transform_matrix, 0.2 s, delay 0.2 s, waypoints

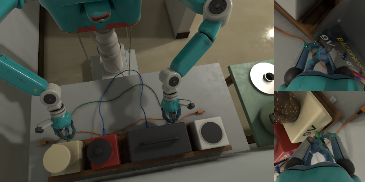R 636 -200 65, 67 0 -75, -75 1 -67, 0, tips 0 15 97, 11 0 124, 0 -15 75, -10 0 123. L 640 258 63, 66 3 -75, 75 3 67, 0, tips 0 -15 98, 6 0 122, 0 16 74, -3 0 120. Base. Camera 744 79 840, -33 6 -94, 16 99 1
right matrix: -0.002 -0.746 0.666 0.636 -1.000 0.006 0.003 -0.200 -0.006 -0.666 -0.746 0.065; gripper: 0.000; thumb: 0.000 0.015 0.097; index: 0.011 0.000 0.124; middle: 0.000 -0.015 0.075; ring: -0.010 0.000 0.123
left matrix: -0.048 0.746 0.664 0.640 0.999 0.034 0.035 0.258 0.003 0.665 -0.747 0.063; gripper: 0.000; thumb: 0.000 -0.015 0.098; index: 0.006 0.000 0.122; middle: 0.000 0.016 0.074; ring: -0.003 0.000 0.120
base: 0.000 0.000 0.000

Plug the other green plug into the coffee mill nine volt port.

right matrix: -0.002 -0.744 0.668 0.637 -1.000 0.006 0.004 -0.201 -0.007 -0.668 -0.744 0.066; gripper: 0.001; thumb: 0.000 0.023 0.085; index: -0.001 0.000 0.117; middle: 0.000 -0.017 0.079; ring: 0.003 0.000 0.116
left matrix: -0.049 0.749 0.660 0.638 0.999 0.035 0.035 0.259 0.003 0.661 -0.750 0.064; thumb: 0.000 -0.023 0.084; index: -0.002 0.000 0.117; middle: 0.000 0.017 0.080; ring: 0.004 0.000 0.115
base: 0.000 0.000 -0.001
